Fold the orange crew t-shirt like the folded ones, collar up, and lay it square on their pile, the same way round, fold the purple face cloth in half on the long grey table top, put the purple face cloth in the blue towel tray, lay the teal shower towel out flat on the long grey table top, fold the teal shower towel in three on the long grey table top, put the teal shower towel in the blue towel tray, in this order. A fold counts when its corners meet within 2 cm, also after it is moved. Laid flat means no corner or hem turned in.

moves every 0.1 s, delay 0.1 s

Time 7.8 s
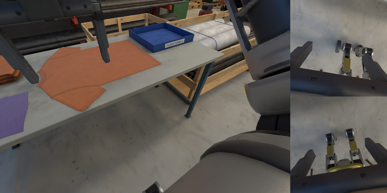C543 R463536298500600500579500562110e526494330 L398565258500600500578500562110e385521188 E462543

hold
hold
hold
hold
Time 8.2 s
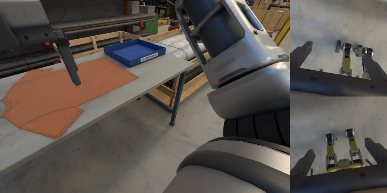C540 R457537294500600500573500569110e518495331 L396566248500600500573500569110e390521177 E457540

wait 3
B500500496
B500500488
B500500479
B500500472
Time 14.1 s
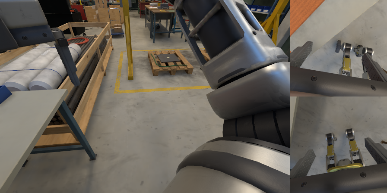C540 R457537294500600500573500569110e518495331 L396566248500600500573500569110e390522177 E457540

B500500576
R500500499 L500500499 B500500579
B500500580
B500500580
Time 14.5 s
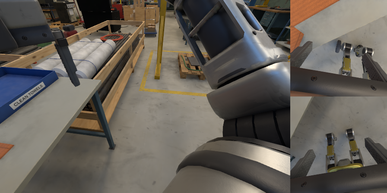C540 R457537293500600500573500569110e518495331 L396566248500600500573500569110e390522177 E457540

B500500580
B500500579
B500500576
B500500573
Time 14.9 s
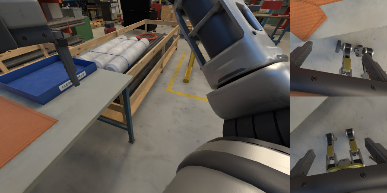C540 R457537293500600500573500569110e518495331 L396566248500600500573500569110e390522177 E457540

B500500570
B500500565
B500500559
B500500553
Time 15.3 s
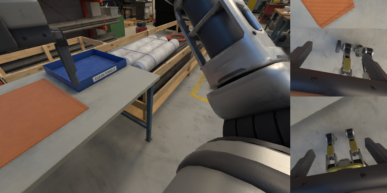C540 R457537293500600500573500569110e518495331 L396566248500600500573500569110e390522177 E457540

L500500501 B500500547
B500500540
B500500532
R501500501 B500500524
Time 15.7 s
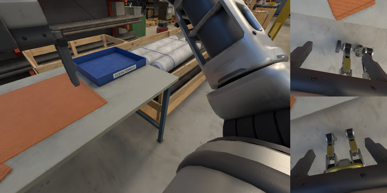C540 R457537293500600500573500569110e518495331 L396566248500600500573500569110e390522177 E457540

B500500515
L501500501 B500500507
hold
hold
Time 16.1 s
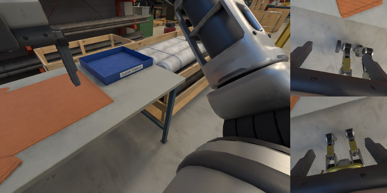C540 R457537294500600500573500569110e518495331 L396566248500600500573500569110e390522177 E457540

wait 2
E504500
E522501
E552502
E586502
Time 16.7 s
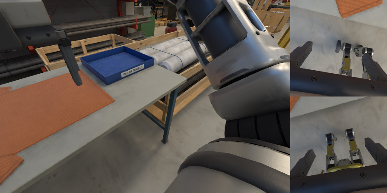C540 R461537296500600500576500565110e523495330 L397566254500600500576500565110e387522183 E460540

E612503
E626503
E623503
E604502
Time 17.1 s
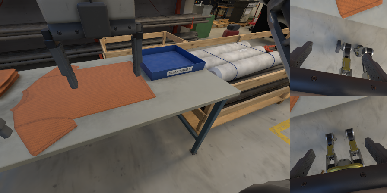C541 R494537308500600500597500523110e565495310 L418566300500600500597500523110e377521242 E487541

E572502
hold
hold
hold
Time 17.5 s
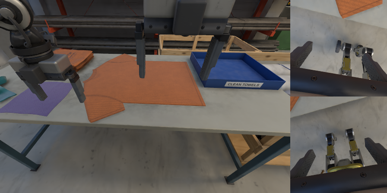C541 R517537307500600500600500492110e586495288 L443566323500600500600500492110e386521280 E505541

hold
hold
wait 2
R505506505500504500460 L500504502500496500460
R512513511500508500460 L501508504500491500460
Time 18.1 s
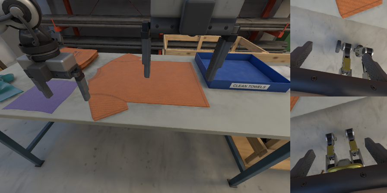C541 R518537307500600500600500490108e587495287 L444566323500600500600500492110e386521281 E506541

R517520516500512500460 L502511506500488500460
R520523519500514500474 L502513508500486500464
R521524520500515500500 L501515508500485500500
R521524520500516500500 L501515508500484500500
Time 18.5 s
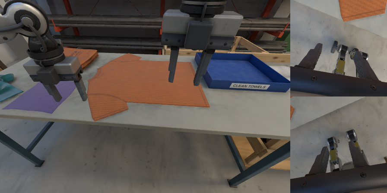C541 R526546315500600500596500471044e593501287 L444571326500600500599500511050e387523283 E506541

R521524520500516500500 L501514508500484500500
R521524521500515500500 L501514508500484500500
R521524520500515500500e509509499 L501514508500484500500
R521524520501515500500 L501514508500485500500
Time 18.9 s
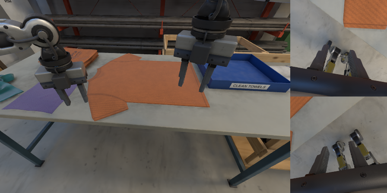C541 R535557324500600499586500449044e598506287 L445578330500600500594501535044e389524285 E506541

R521524520501515499500 L502515508501485500500
R521524521500515499500 L501515508501484500500
R521524521500515500500 L501514508500484500500
R521524520500516500500 L501514508500485500500
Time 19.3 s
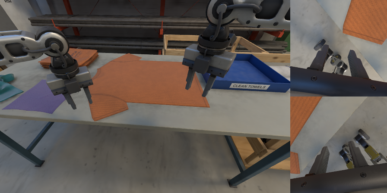C541 R545568333500600500572500431044e600512287 L445584333500600500582500557044e390527288 E506541

R521524520501516500500 L502514508500485500500e504501505
R520524520501515500500 L501514507500485500500e504502505
R521524520500515500500 L501513508500485499500e504504505
R521524520500515500500 L501515508500484499500e504504505
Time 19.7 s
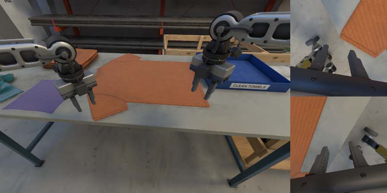C541 R554579342500600500553500415044e601517289 L446591337500600500567501575044e392528290 E506541

R521525520500515500500 L501515508501484500500e504503505
R520524520500515500500 L502514508501485500500
R520524520501515500500 L502514508500485500500
R521524520501515499500 L501514508500484500500
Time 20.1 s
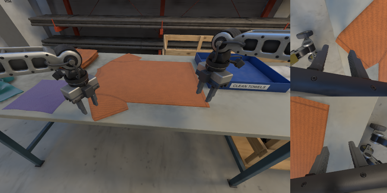C541 R563590351500600499532499405044e600524291 L446597340500600500547500588044e394530293 E506541

R521524520500515499500 L501514508500484500500
R521524520500515500500 L501514508500485500500
R521524521501515500500 L501515508500485500500
R520523520501515500500 L501514507500485500500
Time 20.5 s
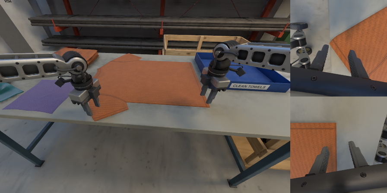C541 R573601360500600499509499400044e596531295 L447604344500600500524500597044e397532296 E506541

R515518515500512500500 L501511506500488500500
R510512510500508500500 L501507504500492500500
R505506505501504500500
R502502502 L500501500
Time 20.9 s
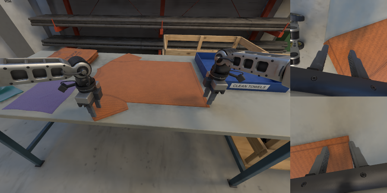C541 R579608366500600499492499400044e591536297 L447608346500600500508500600044e398534297 E506541

hold
hold
hold
R500504500 L500504500
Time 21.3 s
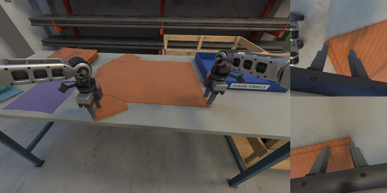C541 R579608367500600500492500400044e592536297 L447608346500600500508500600044e398534297 E506541

R500509500 L500509500
R500511500 L500511501
R500509500 L500509500500499500500
R500505500
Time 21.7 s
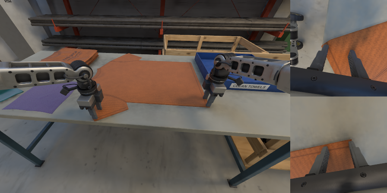C541 R579612366500600500492500400044e591539298 L447612346500600500508500600044e399536297 E506541

R500501500
hold
R500501500 L500501500
R500502500 L500503500
L500504500
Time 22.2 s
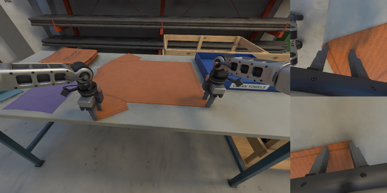C541 R579613367500600500492500400044e591539298 L447613346500600500507500600044e399536297 E506541

R500502500 L500504500
hold
R500503500
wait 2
R500503500499500500491 L500504500500500500491
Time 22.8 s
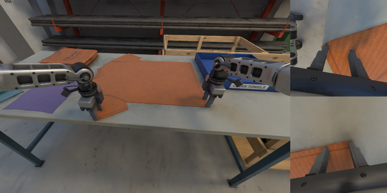C541 R579613367500600501492501400044e591539298 L447613347500600500507500600044e399536298 E506541

hold
R500503499499500500491
L499504500500500500491
R500503499500500500491
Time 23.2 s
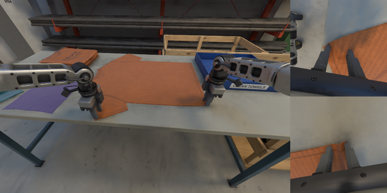C541 R579613367500600500492500400026e590539298 L447613347501600501507499600027e399536298 E506541

L499503499500500501491
R500503500499500500492
L499504500499500500492
R500504499499500500496
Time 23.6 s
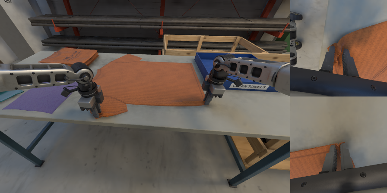C541 R579613367500600500492500400010e590539298 L447613347500600500507500600010e399536298 E506541

L499504499500500501496
R500503500500500500497
L499504499499500500497
R500504499
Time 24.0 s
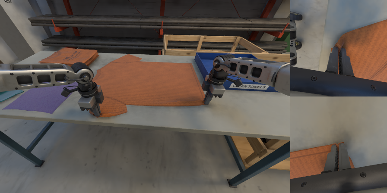C541 R579613367500600501492501400004e590539298 L447613347500600501508499600004e399536298 E506541

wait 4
L499503500
hold
hold
L499504499
hold
hold
R500505500
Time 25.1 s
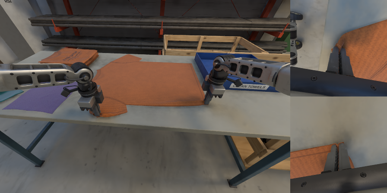C541 R579613367500600501492501400004e591539298 L447613347501600500507500600004e399536298 E506541

hold
hold
R500500496499500500500 L499498496
R500495492 L498494492499500501500
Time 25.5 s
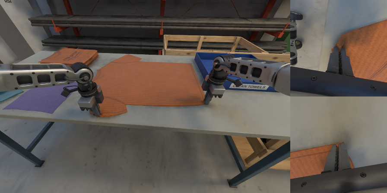C541 R579613367500600501492501400004e591539298 L447613346501600500507500600004e398536297 E506541

R500494487499500501500 L498493488
R500495484 L498495485500501501500
R499498483499500500500 L498498483
R499499483 L498500482
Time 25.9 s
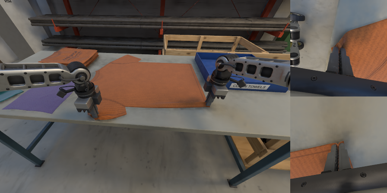C541 R579611361500600500492500400004e598535294 L446610341499600500508500600004e395535294 E506541

R499500482 L497500482
R499500481 L498500481
R499499480 L499500480
R498499479 L498499479
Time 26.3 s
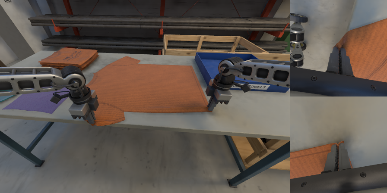C541 R578610352500600499493499400004e605533288 L446610332499600500508500600004e391535289 E506541

R498500478 L498499479
R498500478 L498500478
R499500477 L498500477499500500500
R498500476 L497500476
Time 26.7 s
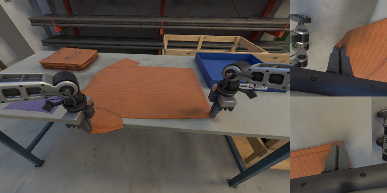C541 R577610343500600500493500400004e612531283 L445610323499600500508500600004e387535284 E506541

R498500475 L497500474
R498499475 L498500474
R498500479 L498500479
R499500485 L498501486
